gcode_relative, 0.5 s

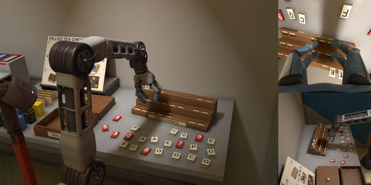R 759 -117 911, 17 -20 -97, 0 98 -20, 34, tips 18 -25 147, 18 25 147, -18 25 146, -18 -25 146. Base. Camera -333 -499 1510, 83 34 -44, 35 -94 -6

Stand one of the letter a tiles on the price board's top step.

G91 G1 X-81.1 Y-33.3 Z-25.0 A-2.1 B31.2 C3.2 S34.4
